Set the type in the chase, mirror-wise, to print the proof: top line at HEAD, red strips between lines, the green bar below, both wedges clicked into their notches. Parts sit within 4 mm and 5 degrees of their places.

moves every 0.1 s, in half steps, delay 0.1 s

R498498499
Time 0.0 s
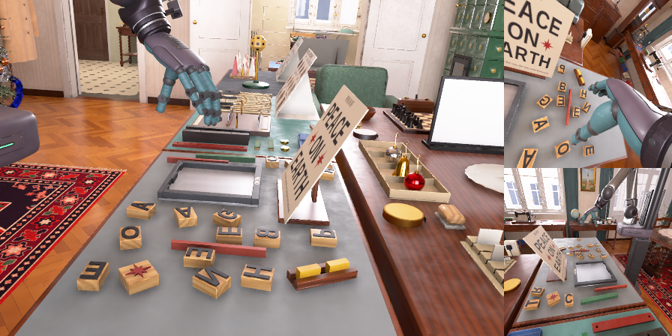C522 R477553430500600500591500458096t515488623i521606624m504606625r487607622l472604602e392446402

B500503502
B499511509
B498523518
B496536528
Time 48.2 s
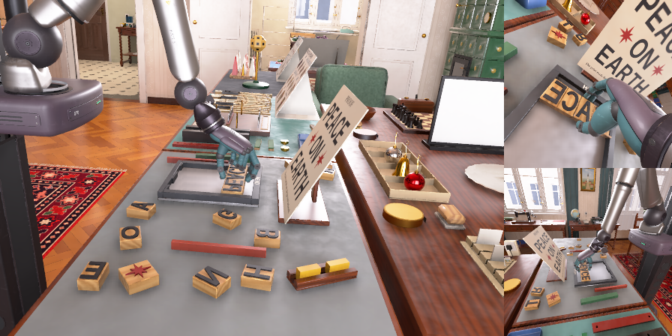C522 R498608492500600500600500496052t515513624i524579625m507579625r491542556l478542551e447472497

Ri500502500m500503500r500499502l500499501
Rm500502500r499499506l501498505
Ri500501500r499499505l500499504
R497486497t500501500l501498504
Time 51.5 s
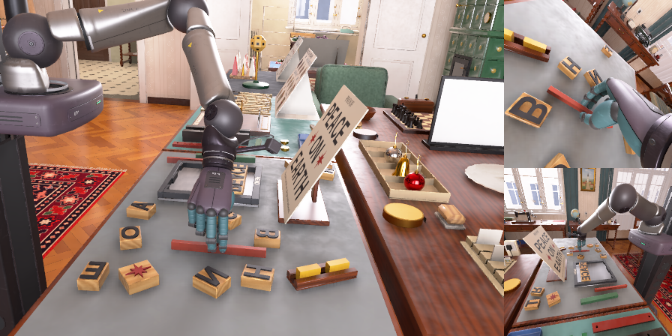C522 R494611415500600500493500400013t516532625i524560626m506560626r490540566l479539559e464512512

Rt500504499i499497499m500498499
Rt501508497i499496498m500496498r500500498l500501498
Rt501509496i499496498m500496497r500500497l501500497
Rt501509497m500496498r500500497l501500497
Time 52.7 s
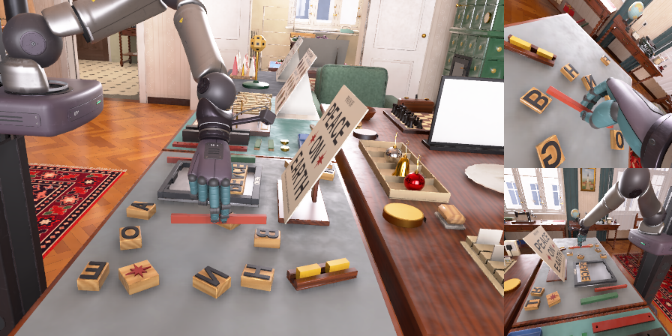C522 R493598423500600500509500400006t515536624i524556625m507557625r490540558l479540553e456497516

R475498648502412500500t502510497r500501499l500501499
R475498648502410500500
R477498649501410498500
R477496649501410498500i499495499r499501499l500501499
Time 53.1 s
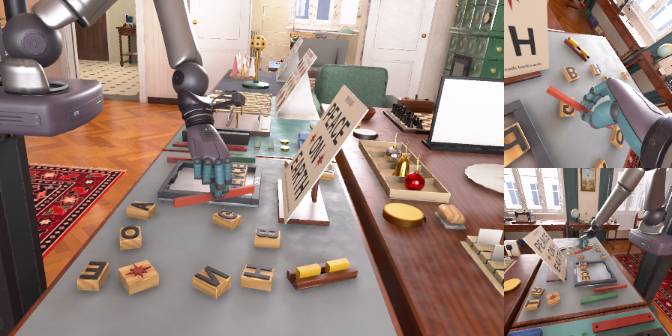C522 R489598443500600500547500412006t515536624i524556625m507557625r490541557l478541552e444475512

R478496651501410498500
R478496651502410500500
R477500649502410500500
R476502645504412499500
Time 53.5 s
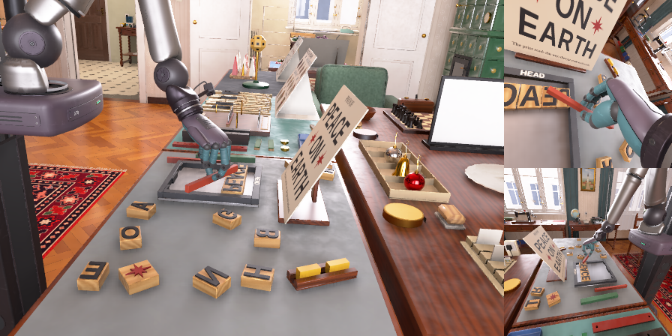C522 R486597469500600500587500450006t515536624i524556626m507557625r490542556l478542551e436464502

R479512622504426499500
R485526586504448499500
R490532547502470501500
R494526520
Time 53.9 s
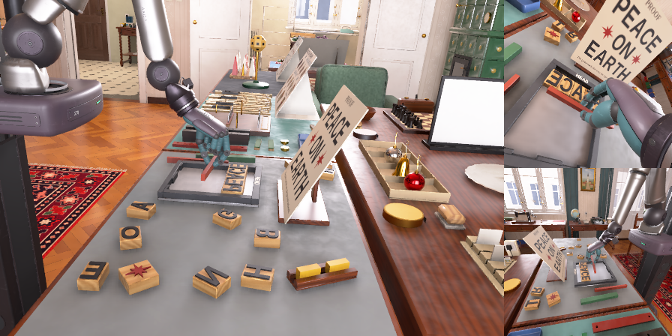C522 R483599490501600501600499491006t515536624i524556626m507557625r490542556l478542551e435462498

hold
hold
hold
hold
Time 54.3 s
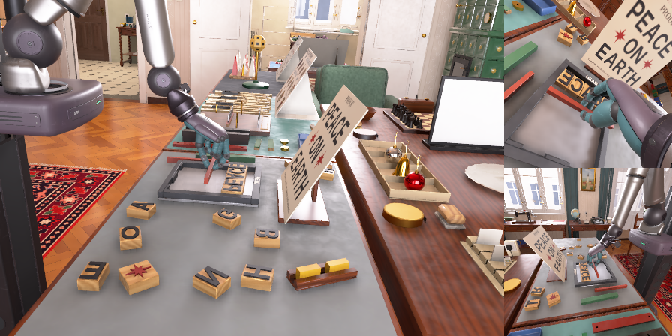C522 R482602493500600501600500497006t515536624i524556626m507557625r490542556l478542551e438464498

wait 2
R500510498495502495500
R501520498490504492500
R501526498489504490500
R501524498
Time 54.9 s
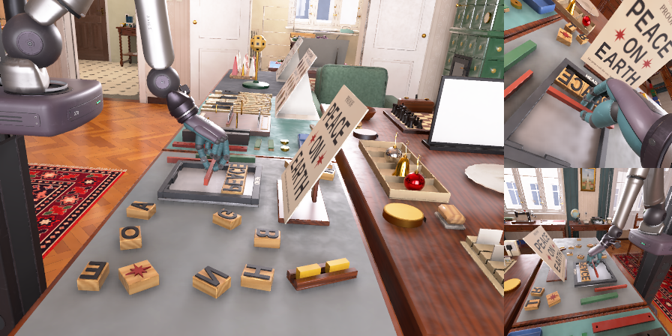C522 R482603493501600499600499496006t515536624i524556626m507557625r490542556l478542551e439466501

R500516500497502497500
R499510502
R499508504504500499500
R498510500506500499500
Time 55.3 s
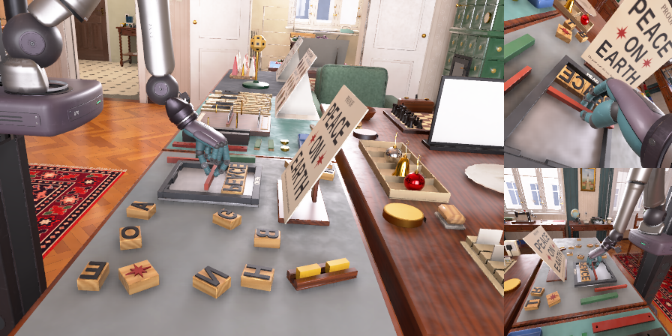C522 R483607493504600496600496495006t515536624i524556626m507557625r490542556l478542551e442470506

R499516496508500500500
R499518496t502508497i499496498m499496498
R497516497t501503499i500499499m500499499
R497510497502500500500t500499500i500501500m500501500
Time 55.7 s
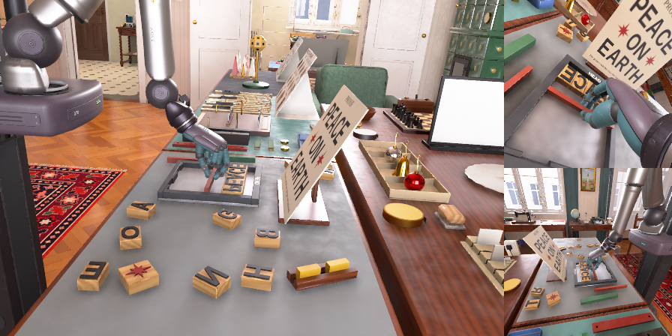C522 R483609493504600500600496494006t516536624i524556626m507557625r490542556l478542551e445472503

Rt500497500i500503500m500503500
Rt500495500i500505500m500505500
Ri500504500
Rt500499500i500504500m500503500r500500503l500499503
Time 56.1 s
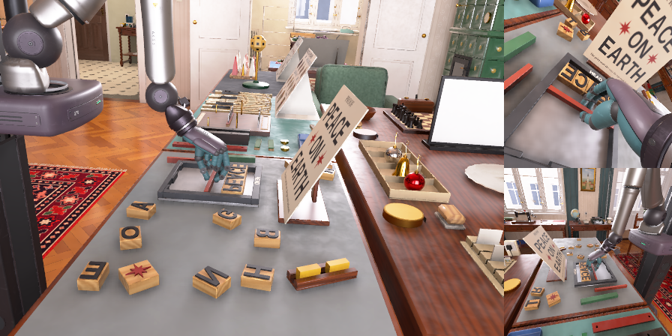C522 R483610493504600500600496494012t516532624i524560625m507560625r490542556l478542551e446473503

Rl500498504
hold
Rr500499502
R500498498501500494500t499497500i499503500m500504500r500498503l501500502
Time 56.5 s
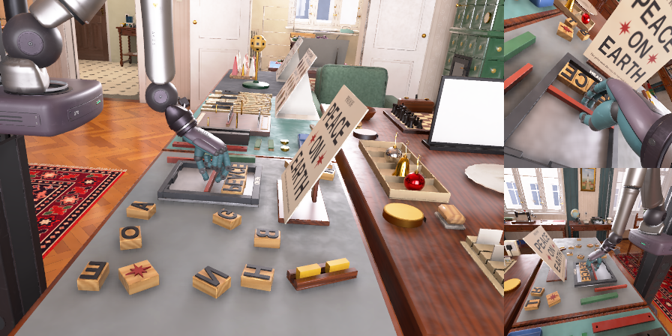C522 R483610493504600500600496494017t516531624i524563625m507562625r490542559l478540554e446473503

R498494499500498484500r500499504
R498494499499498469500t500494500i500505500m500506500r500499505
R496494499499498459500i500503500r500499503l500500502
R494494499497500451500t500494500i500505500m500505500r500500502
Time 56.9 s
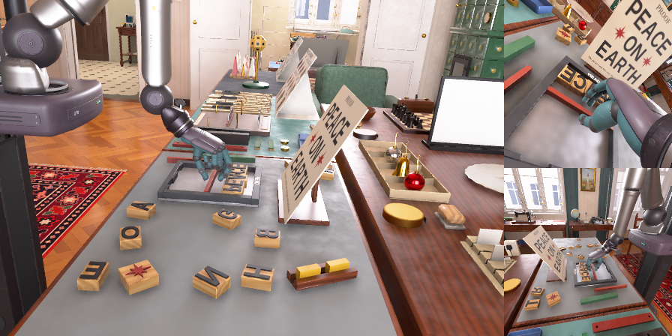C522 R483610493514599500599486495026t515527624i524568625m507568625r490540564l478540556e447475504

R494494499498500447500r500500501l500500502
R496494499498500455500t500494500i500505500m500505500r500500501
R500494498i500504500
R503494497499500486500t500494500i500506500m500506500
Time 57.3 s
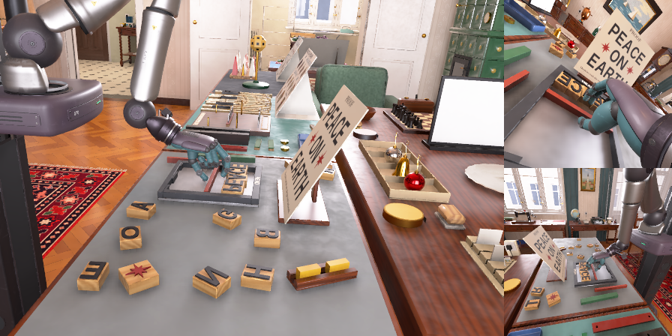C522 R484609493538592499592462496038t515521624i524573625m507573625r490540566l478540558e453487511

R505494497i500504500l501499501
R508496498
R510496498
R516498498
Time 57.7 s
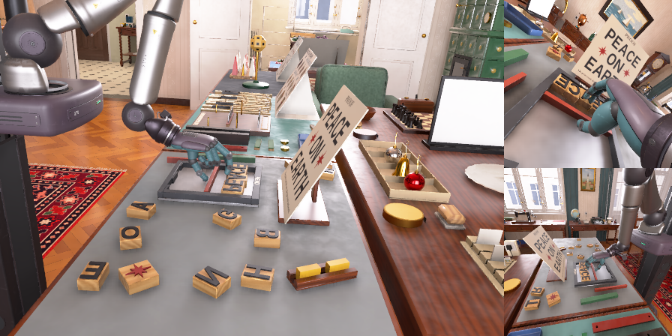C522 R485608493542591499591458496047t515516624i524578625m507578625r490540566l479539559e455490512

R524498497
R530498497
R534498496
R536498498
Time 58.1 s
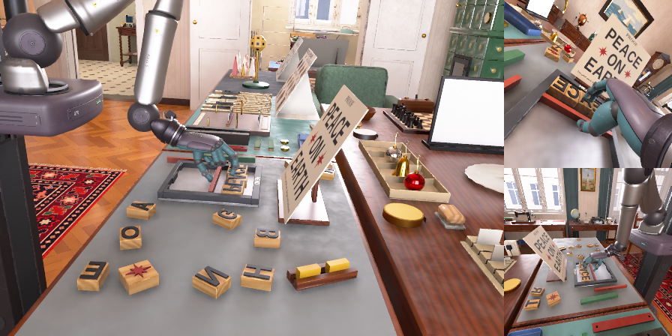C522 R488608493542591499591458496047t515516624i524578625m507578625r490540566l479539559e454489511

R538498497e498496499
R536498498
R536498498
R530498497
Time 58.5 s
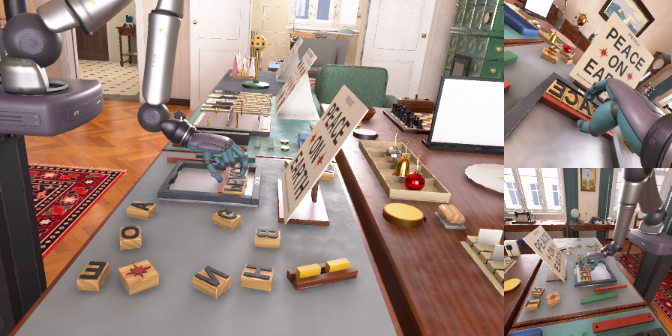C522 R495608492542591499591458496048t515515624i524578625m507578625r490540566l479539559e454488510

R526498496
R516500496
hold
Rt500501501
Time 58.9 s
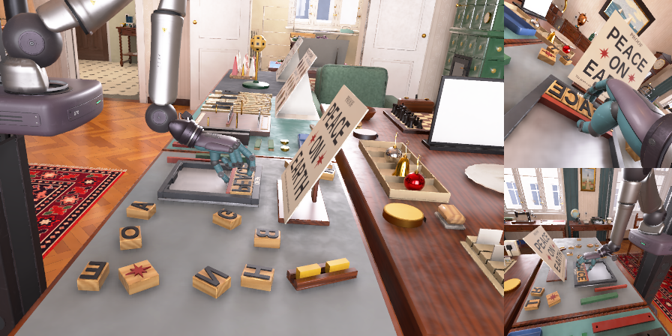C522 R499608492542591499591458496048t515515624i524578625m507578625r490540566l479539559e454487510

R494498499
R489498498
Rt501502500
Rt500501500
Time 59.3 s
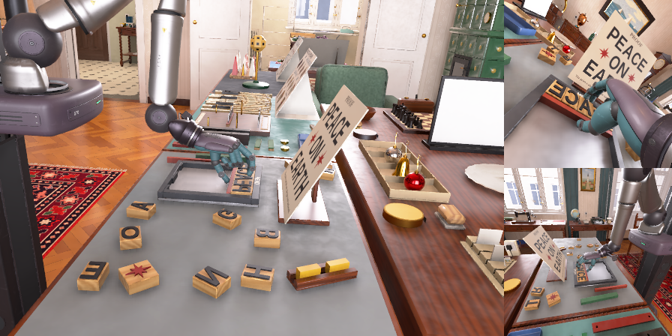C522 R499608492542591498591458496047t515516625i524578625m507578625r490540566l479539559e454487510

Rt500500499
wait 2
R498476499
R496454493500502500500t500494500i500506500m500506500
R487438462501508504500
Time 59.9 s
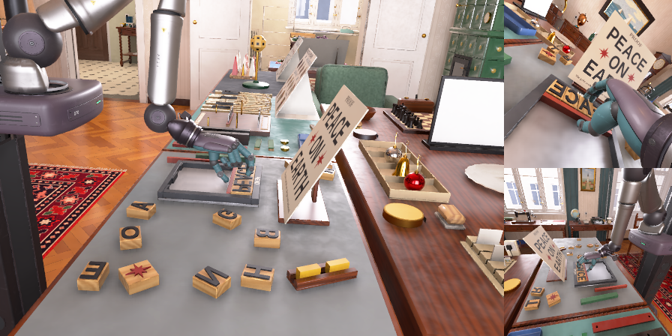C522 R498607492542591498591458496047t515516624i524578625m507578625r490540566l479539559e454487510

R473440426502518508500
R462458390503526512500
R455476369504534516500t500499500
R451490359504536518500
